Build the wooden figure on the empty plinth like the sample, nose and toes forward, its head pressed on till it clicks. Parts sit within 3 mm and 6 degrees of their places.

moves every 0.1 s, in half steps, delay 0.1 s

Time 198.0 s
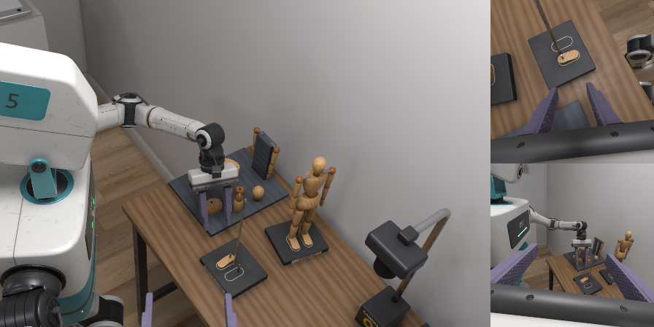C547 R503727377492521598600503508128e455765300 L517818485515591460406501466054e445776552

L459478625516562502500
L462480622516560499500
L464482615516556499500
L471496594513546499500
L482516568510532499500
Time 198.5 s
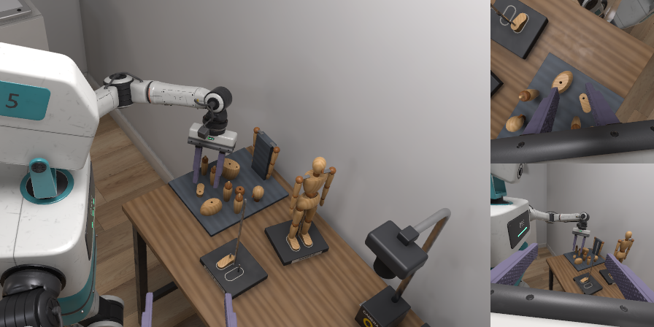C547 R503727377492521598600503508128e455765300 L506812518494595470402501521051e439765559

L488530539507518499500
L495532515
L500524503
L501512501500500500500
hold
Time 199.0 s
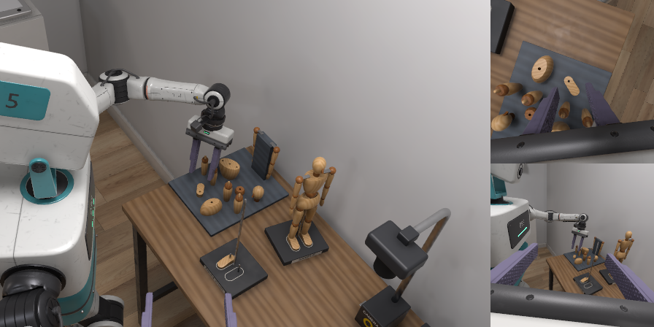C547 R503727377492521598600503508128e455765300 L502818531490597478409500541051e436764560

hold
hold
L501518499500500500497
L501538499500498500500
L499556499
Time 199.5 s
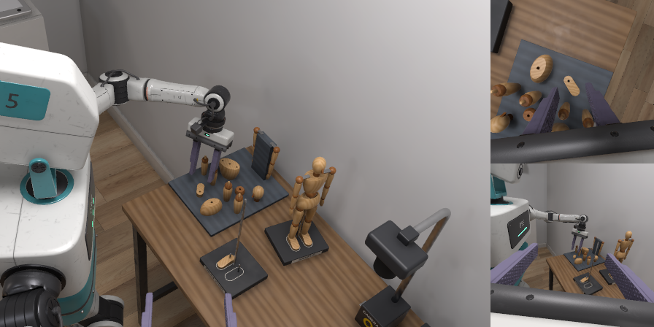C547 R503727377492521598600503508128e455765300 L503821531490597478409500541051e436765560

L497562500500498500500
L500552500
L501534499501500499497
L500516500
L500504500500500500497
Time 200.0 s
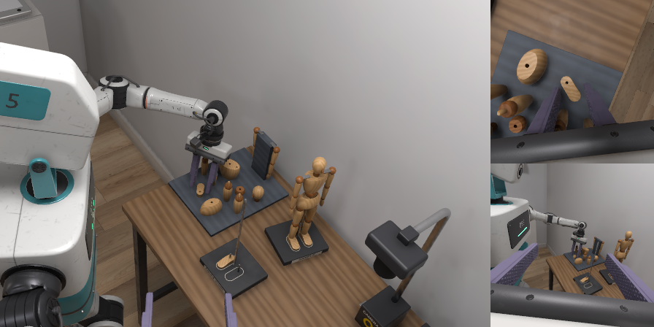C547 R503727377492521598600503508128e455765300 L502833531490597478408500540045e435769559

hold
L500500500500500500497
hold
L500500500500498500497
hold
